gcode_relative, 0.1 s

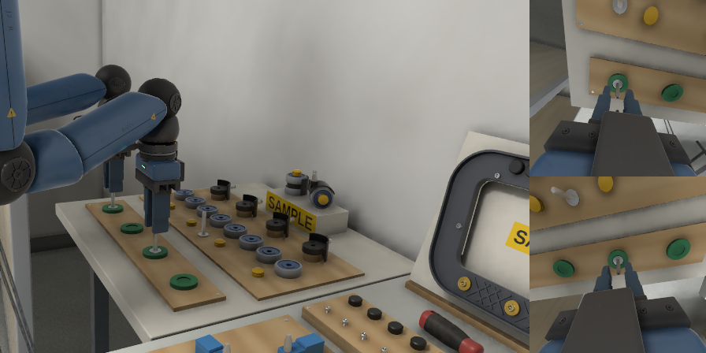R 355 -61 64, 0 0 -100, 1 -100 0, 26. L 354 199 62, 0 0 -100, 1 -100 0, 27. Base. Camera 19 -932 417, 52 81 -27, 85 -52 7

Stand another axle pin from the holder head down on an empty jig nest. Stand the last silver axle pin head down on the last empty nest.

T1 G91 G1 X11.9 Y5.4 Z7.3
T2 G91 G1 X13.9 Y2.9 Z6.7
